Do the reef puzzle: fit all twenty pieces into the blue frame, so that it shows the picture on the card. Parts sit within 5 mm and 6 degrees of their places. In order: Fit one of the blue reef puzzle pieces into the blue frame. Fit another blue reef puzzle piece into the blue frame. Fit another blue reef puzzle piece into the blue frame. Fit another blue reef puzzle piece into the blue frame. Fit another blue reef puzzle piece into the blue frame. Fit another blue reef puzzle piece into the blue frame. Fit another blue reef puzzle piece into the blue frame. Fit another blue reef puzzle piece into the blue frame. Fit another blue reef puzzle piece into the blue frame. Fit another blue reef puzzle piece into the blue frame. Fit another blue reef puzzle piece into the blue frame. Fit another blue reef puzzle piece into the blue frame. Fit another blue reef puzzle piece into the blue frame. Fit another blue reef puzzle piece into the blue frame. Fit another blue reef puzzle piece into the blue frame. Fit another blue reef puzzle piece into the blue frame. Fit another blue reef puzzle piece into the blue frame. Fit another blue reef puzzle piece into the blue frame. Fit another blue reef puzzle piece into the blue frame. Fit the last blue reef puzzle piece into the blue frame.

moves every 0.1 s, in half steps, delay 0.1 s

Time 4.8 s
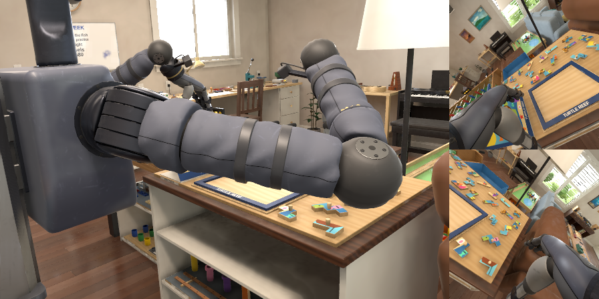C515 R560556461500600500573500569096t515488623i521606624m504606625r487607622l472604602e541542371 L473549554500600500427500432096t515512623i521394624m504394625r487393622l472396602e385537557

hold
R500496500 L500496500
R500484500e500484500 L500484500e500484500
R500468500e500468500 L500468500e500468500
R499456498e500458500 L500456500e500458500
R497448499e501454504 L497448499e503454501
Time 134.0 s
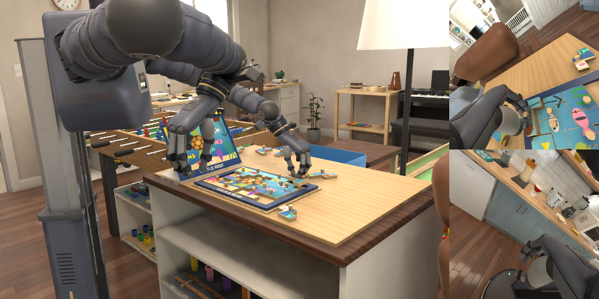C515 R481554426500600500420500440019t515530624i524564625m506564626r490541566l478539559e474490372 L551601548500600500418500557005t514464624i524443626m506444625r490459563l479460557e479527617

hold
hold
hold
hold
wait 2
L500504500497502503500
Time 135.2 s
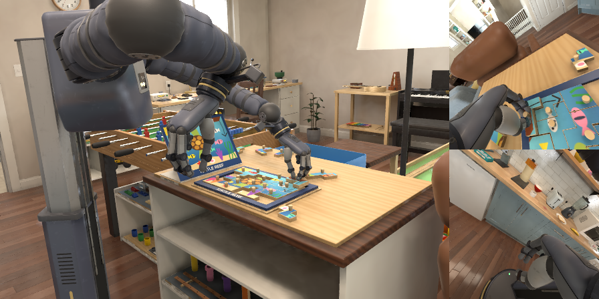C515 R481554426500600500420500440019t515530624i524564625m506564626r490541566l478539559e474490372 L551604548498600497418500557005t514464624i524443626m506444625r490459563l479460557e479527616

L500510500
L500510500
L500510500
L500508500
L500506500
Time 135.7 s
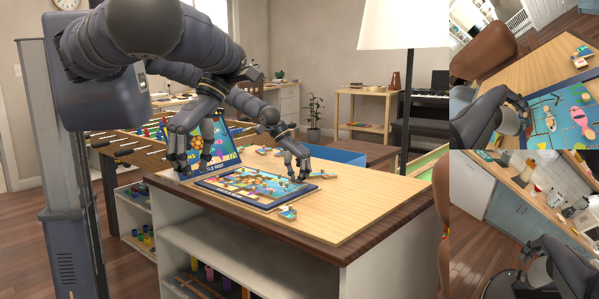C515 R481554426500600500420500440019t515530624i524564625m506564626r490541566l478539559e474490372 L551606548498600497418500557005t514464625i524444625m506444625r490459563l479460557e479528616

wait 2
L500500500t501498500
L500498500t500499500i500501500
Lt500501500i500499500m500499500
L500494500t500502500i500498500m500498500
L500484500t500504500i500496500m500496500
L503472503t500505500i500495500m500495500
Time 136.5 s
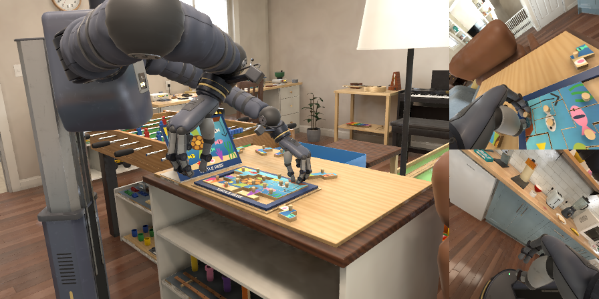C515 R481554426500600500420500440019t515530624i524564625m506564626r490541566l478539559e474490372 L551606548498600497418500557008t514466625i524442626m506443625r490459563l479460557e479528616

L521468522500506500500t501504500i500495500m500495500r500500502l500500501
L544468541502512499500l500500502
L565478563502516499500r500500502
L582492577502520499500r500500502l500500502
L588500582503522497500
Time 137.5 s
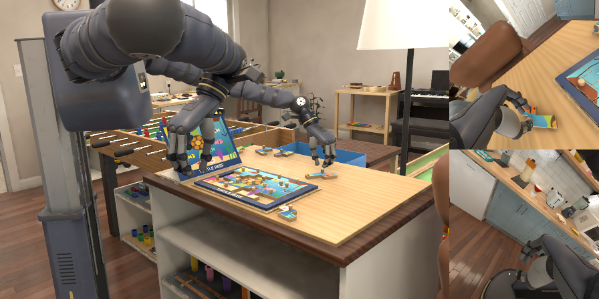C515 R481554426500600500420500440019t515530624i524564625m506564626r490541566l478539559e474490372 L579603574499600500434500575018t515470625i524437626m506437625r490460566l478461559e491530603

L501502502
hold
L500502500
L499512503
L497524503t500494500i500505500m500504500
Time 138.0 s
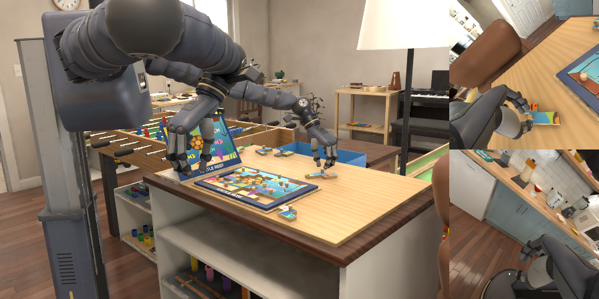C515 R481554426500600500420500440019t515530624i524564625m506564626r490541566l478539559e474490372 L579603574500600500434500575018t515470625i524437626m506437625r490460566l478461559e492530602

L498524501i500506500m500505500
L502516499t500494500i500506500
Lt500494500i500506500m500505500
Lt500498500i500506500m500505500
L498502501t501499499i500501499m500505500
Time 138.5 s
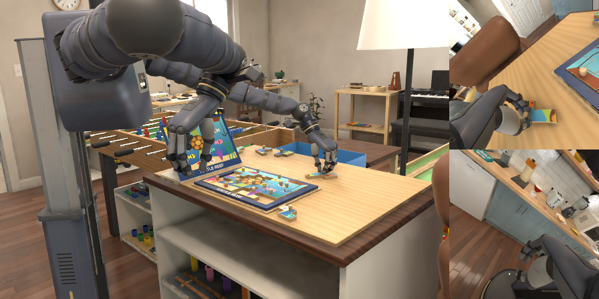C515 R481554426500600500420500440019t515530624i524564625m506564626r490541566l478539559e474490372 L579608575500600500434500575006t514464625i524443626m506443625r490460566l478461559e492532600

Lm500505500
Lt501492498i499504498m500500499r500500499
Lr500500498l500500499
L499484503i499505500l500500498
L498456501m500501500r500500498
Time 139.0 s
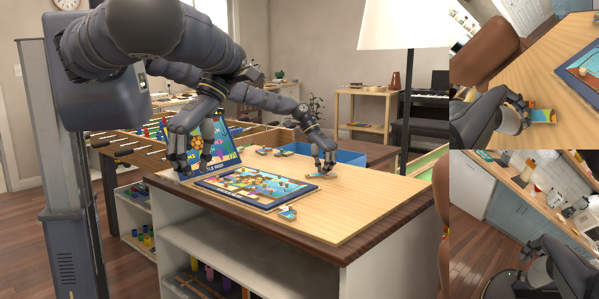C515 R481554426500600500420500440019t515530624i524564625m506564626r490541566l478539559e474490372 L579608575500600500434500575004t515464625i524444626m506445625r490460565l478461559e492533600

L490440502500490500500e478460549
L467444502500474500500
L445458502500462500500
L436478501500456500500
L435492500498454501500
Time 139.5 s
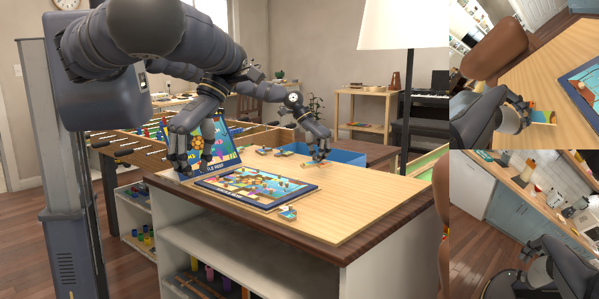C515 R481554426500600500420500440019t515530624i524564625m506564626r490541566l478539559e474490372 L571595576500600501420499560003t514463625i524444627m506445626r490460563l478461558e481521618

L437500497498452501500
L437500499498452501500
L435500500498452501500
L430500502500446500500
L422500505500438500500
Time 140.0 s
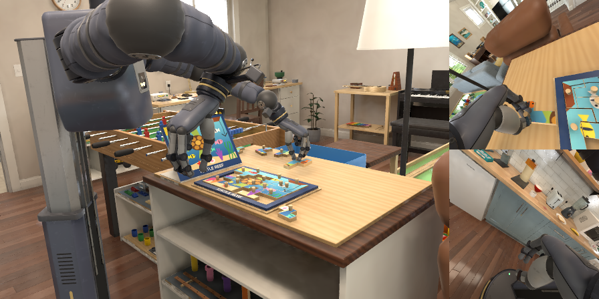C515 R481554426500600500420500440019t515530624i524564625m506564626r490541566l478539559e474490372 L555595576500600500403500525003t514463625i524444627m506445626r490460563l478461558e470518626

L420498503500436500500
L419498502500436500500
L419500502500436500500
L418500504500438500500
L418500504500438500500
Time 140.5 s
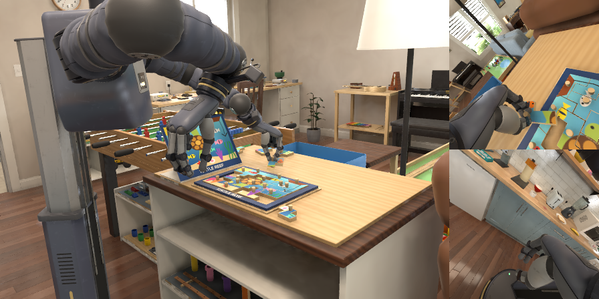C515 R481554426500600500420500440019t515530624i524564625m506564626r490541566l478539559e474490372 L531595577501600500408501462003t514463625i524444627m506445626r490460563l478461558e460523629

L417502502501436502500
L417504502499436503500
L417504502499438503500
L423508502501442504500e506526487
L434514500501450504500
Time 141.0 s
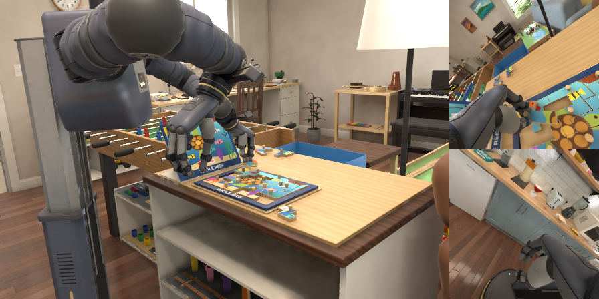C515 R481554426500600500420500440019t515530624i524564625m506564626r490541566l478539559e474490372 L511595578501600499440500420003t514463625i524444627m506445626r490460563l478461558e458528628

L457526500501466502500
L478538500501484502500
L494530500
hold
hold
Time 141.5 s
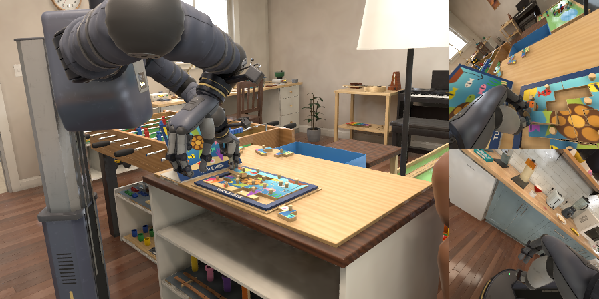C515 R481554426500600500420500440019t515530624i524564625m506564626r490541566l478539559e474490372 L501601578501600500463501407003t514463625i524444627m506445626r490460563l478461558e458534625

hold
L497502499500496496500
L493504498500490483500
L490508497498488479500
L496510500499492487500
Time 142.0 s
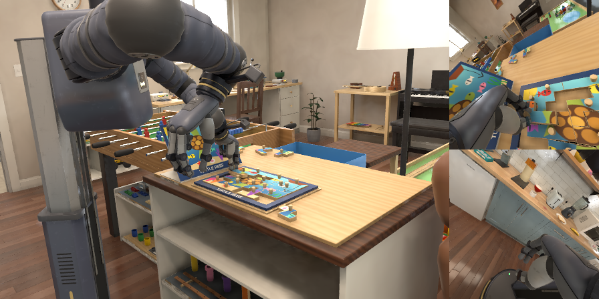C515 R481554426500600500420500440019t515530624i524564625m506564626r490541566l478539559e474490372 L500602578508600500467503406003t514463625i524444627m506445626r490460563l478461558e457536625

L500510500
L502510499
L500512500
L500512500500502500500
L500510500
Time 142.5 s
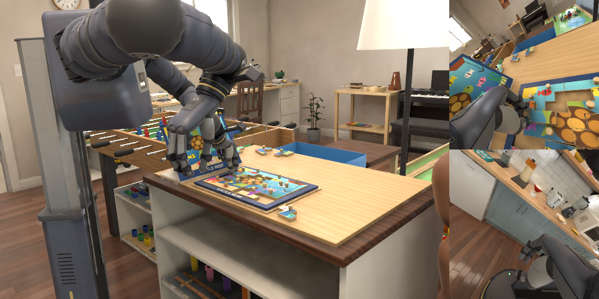C515 R481554426500600500420500440019t515530624i524564625m506564626r490541566l478539559e474490372 L500605578511599501469504405003t514463625i524444627m506445626r490460563l478461558e457537624

L498508501500502500500
L500506500500502500500
hold
hold
Lt501497499i500503499
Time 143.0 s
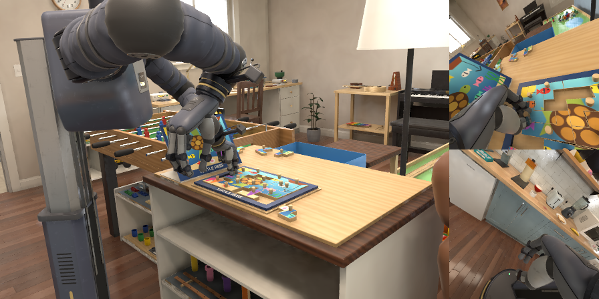C515 R481554426500600500420500440019t515530624i524564625m506564626r490541566l478539559e474490372 L500606578511599500468504405004t514464625i525444627m506445626r490460563l478461558e456537624

L500500500t500499500i500501500m500501500
L500498500t500501500i500498500m500499500
L500496500t500503500i500497500m500497500
L500486500t500504500i500495500m500495500
L501472504t500506500i500491500m500492500r500500501
L501458525i499493499m500494500r500500502l500500501e494462522
L503450551500496500500t501502500i499497499
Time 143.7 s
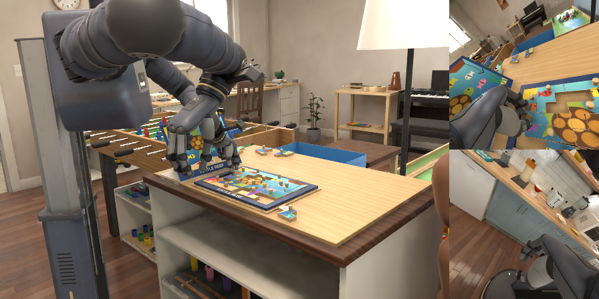C515 R481554426500600500420500440019t515530624i524564625m506564626r490541566l478539559e474490372 L500602579511599500468504405016t514469625i525437627m506438626r490460564l478461558e456536625

L506444577500492500500t501500499l500500501
L511442594501488502500r500500501l501500501
L513442600501484502500i500501500
L517442599499482503500
L518442596499478503500
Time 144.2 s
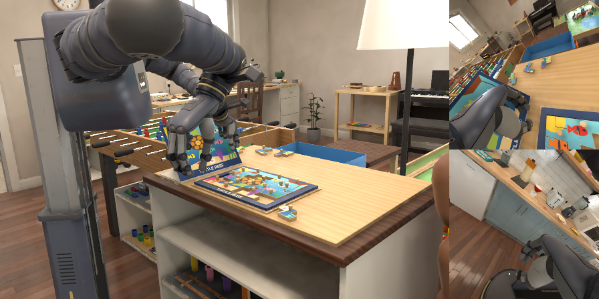C515 R481554426500600500420500440019t515530624i524564625m506564626r490541566l478539559e474490372 L503587601510599502478504403019t515470624i524436626m506436626r490460566l479461559e446516635

L516442597501472502500
L516444595501468502500
L515444593499468503500
L512446592499464503500
L510450591499460503500
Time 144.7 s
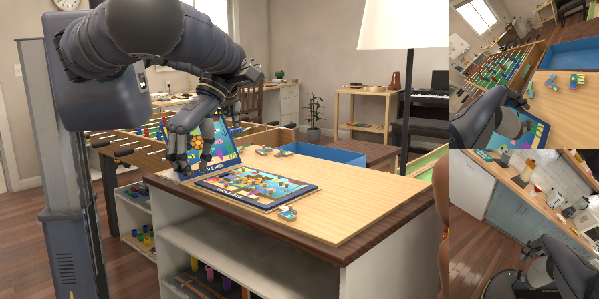C515 R481554426500600500420500440019t515530624i524564625m506564626r490541566l478539559e474490372 L507570630507600503509502400018t515470624i524436626m506436626r490460566l479461559e437501638

L507468590500458504500
L504486593498454505500
L499506591497450503500
L494520588499450503500
L490538583499452503500
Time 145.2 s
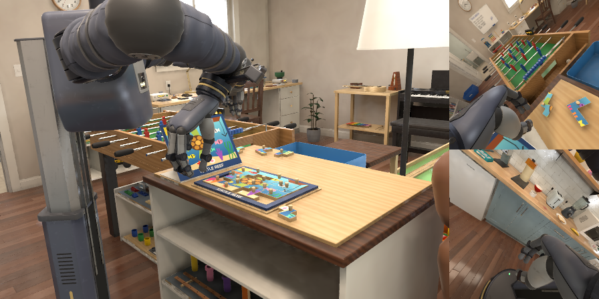C515 R481554426500600500420500440019t515530624i524564625m506564626r490541566l478539559e474490372 L508567652502600502547501412018t515470624i524436626m506436626r490460566l479461559e439503638

L487556576497452503500
L484574564498458501500e535532491
L487588550498468501500e536532488
L490598530500480500500
L496602512502490499500
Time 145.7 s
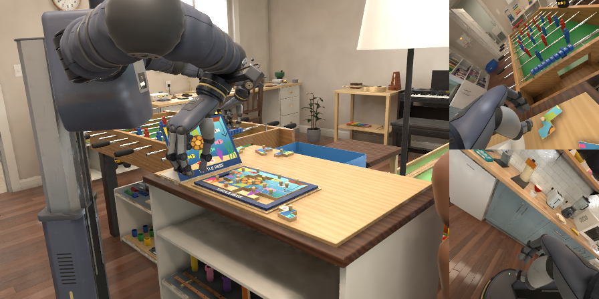C515 R481554426500600500420500440019t515530624i524564625m506564626r490541566l478539559e474490372 L504586670500600499576500435018t515470624i524436626m506436626r490460566l479461559e448511635

L499588503
L498566501
L498536501500500500500
hold
hold
